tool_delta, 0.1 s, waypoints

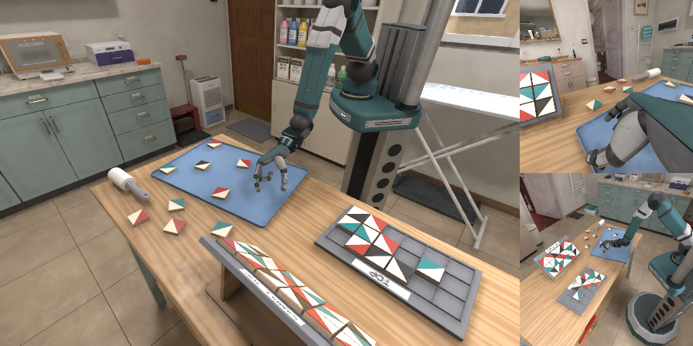R 30 481 602, 4 69 -72, -100 0 -5, 40, tips 15 9 124, 15 84 126, 6 44 74. Base. Camera 554, 0 58 82, 100 1 0

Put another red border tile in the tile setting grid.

R470568468488502510501t500500500i500500500m500500500 B500500500
